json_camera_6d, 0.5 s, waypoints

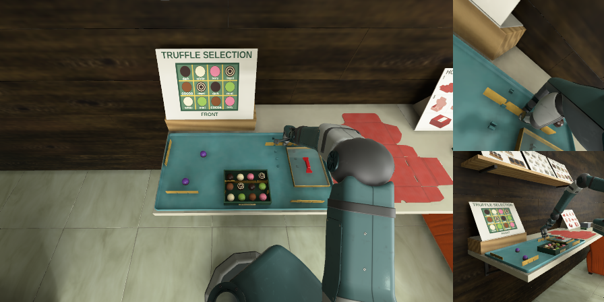R 283 -43 933, 0 53 85, 15 -84 52, 0, tips 15 38 124, 17 52 126, 6 43 74. Base. Head 55 58. Camera 797, 0 -53 -85
{"arm": {"position": [0.283, -0.043, 0.933], "rotation": [-0.989, -0.123, 0.078, 0.146, -0.842, 0.519], "gripper": 0.000, "thumb": [0.015, 0.038, 0.124], "index": [0.017, 0.052, 0.126], "middle": [0.006, 0.043, 0.074]}, "base": [0.000, 0.000, 0.000], "head": [0.959, 1.014]}

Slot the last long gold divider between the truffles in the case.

{"arm": {"position": [0.283, -0.062, 0.896], "rotation": [-0.990, -0.114, 0.081, 0.140, -0.849, 0.510], "gripper": 0.000, "thumb": [0.016, 0.049, 0.120], "index": [0.018, 0.045, 0.122], "middle": [0.006, 0.043, 0.069]}, "base": [0.000, 0.000, 0.000], "head": [0.940, 1.012]}
